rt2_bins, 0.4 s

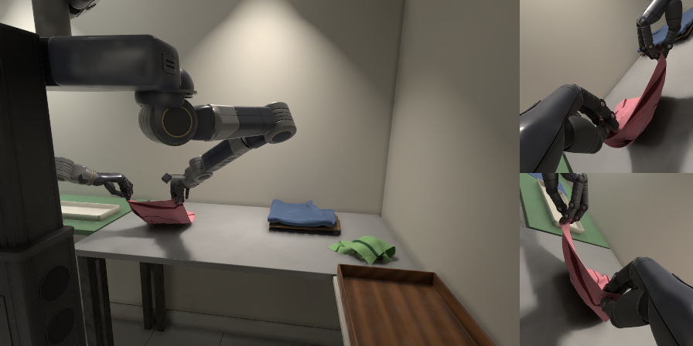R 467 -41 919, 22 24 -95, 64 70 32, 0, tips 14 50 120, 18 57 125, 3 54 124, -13 52 121, -28 54 109. L 460 160 928, 36 -28 -89, -70 55 -45, 0, tips 13 -54 118, 25 -50 123, 4 -59 126, -13 -51 122, -27 -53 109. Base. Camera -523 -504 1259, 97 14 -21, 15 -99 2

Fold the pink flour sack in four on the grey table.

0 127 123 178 148 110 117 255 128 129 128 128 128 128 128 128 128 128 128 128 128 128 128 131 125 177 120 116 136 255 128 128 128 128 128 128 128 128 128 128 128 128 128 128 128 128 128 128
